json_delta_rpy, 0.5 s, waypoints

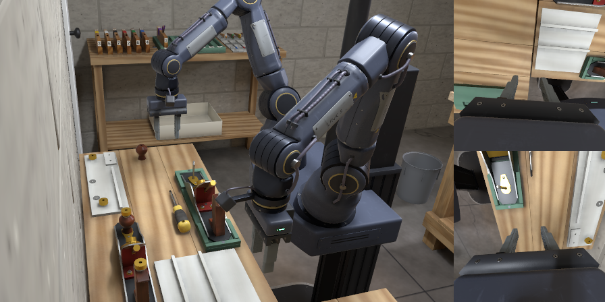R 413 -223 992, -1 0 -100, 100 1 -1, 48. L 351 404 1030, 0 0 -100, 0 -100 0, 47. Base. Camera 651 1018 1612, -29 -83 -47, -95 30 6

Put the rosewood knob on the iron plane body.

{"right": {"position": {"x": 60.2, "y": -91.8, "z": -32.8}, "rotation": {"roll": -0.1, "pitch": -0.1, "yaw": 0.0}, "grip": 0.47}, "left": {"position": {"x": 0.3, "y": -0.1, "z": -0.2}}, "base": {"forward": 0.0, "left": 0.2, "turn_left": 0.0}}
